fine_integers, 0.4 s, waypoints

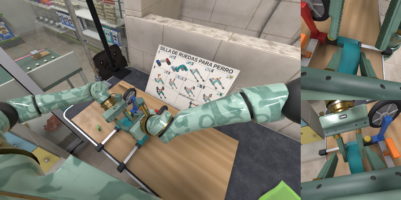R 344 204 141, 18 73 -66, 97 -25 -1, 66. L 349 219 89, -18 -75 -64, -97 24 0, 39. Base. Head 22 50. Camera 134 29 599, 59 24 -77, 38 -93 0
34429,20431,14101,-19541,-15089,-8845,6559,34940,21891,8861,14607,-18559,6853,3945,0,0,0,3853,8759

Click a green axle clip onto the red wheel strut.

34437,20426,14101,-19542,-15087,-8846,6559,34886,21872,8815,14606,-18555,6850,5645,-11,-1,-2,3824,8761
